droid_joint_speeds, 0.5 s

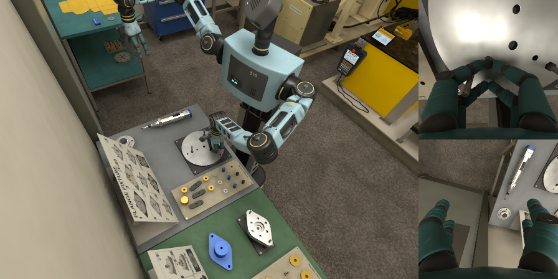R joints 29 123 -18 102 -59 97 91, 329 -494 396, 0 0 -100, 0 100 0, 112, tips 19 -66 131, 19 66 131, -19 66 131, -19 -66 131. L joints 81 10 -119 114 -112 67 1, 266 -11 24, 0 0 -100, -34 -94 0, 10, tips 19 13 130, 19 -13 131, -19 -6 128, -19 6 128. Torso joints 805. Base. Camera 845 428 1079, -45 -38 -81, -69 72 5

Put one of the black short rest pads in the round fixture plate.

[0.00, 0.00, 0.00, 0.00, 0.00, 0.00, 0.00, 0.00, 0.000, 0.000, 0.000, 0.000, 0.000, 0.000, 0.000, 0.000, 0.000, 0.000, 0.000, 0.000, 0.00, 0.00, 0.00, 0.00, 0.00, 0.00, 0.00, 1.00, 0.000, 0.018, 0.007, 0.000, -0.029, 0.012, 0.000, -0.014, 0.006, 0.000, 0.013, 0.006, 0.000, 0.000, 0.000, 0.000]
